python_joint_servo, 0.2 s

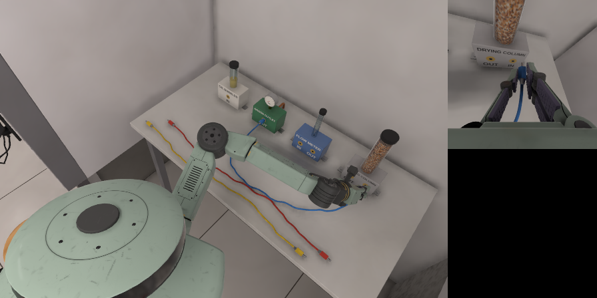R joints -5 107 91 108 127 61 -99, 674 -503 111, 59 -57 -58, -47 -82 33, 15. Torso joints 610. Base. Camera 40 -238 1026, 56 21 -80, 35 -94 0
arm.servo_j([-0.088, 1.860, 1.586, 1.888, 2.219, 1.059, -1.736])
arm.gripper.move(0.015)
torso.move(0.610)
base.move(0.000, 0.000, 0.000)

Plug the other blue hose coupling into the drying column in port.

arm.servo_j([-0.028, 1.819, 1.644, 1.863, 2.306, 1.146, -1.853])
arm.gripper.move(0.000)
